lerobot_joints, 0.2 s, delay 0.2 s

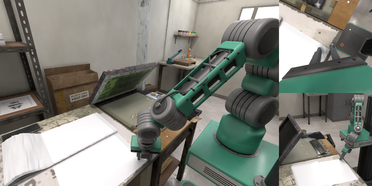R joints -62 -7 59 88 26 44 94, 332 256 816, 22 -26 -94, -77 -64 0, 34. Torso joints 504. Camera 71 598 1313, 61 -68 -40, -73 -68 5
{"j1.pos": -61.5, "j2.pos": -7.1, "j3.pos": 58.8, "j4.pos": 88.4, "j5.pos": 26.4, "j6.pos": 44.2, "j7.pos": 93.8, "grip.pos": 31, "t1.pos": 504.4}

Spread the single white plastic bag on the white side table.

{"j1.pos": -61.7, "j2.pos": -8.6, "j3.pos": 58.1, "j4.pos": 89.5, "j5.pos": 26.9, "j6.pos": 45.3, "j7.pos": 93.3, "grip.pos": 67, "t1.pos": 504.3}
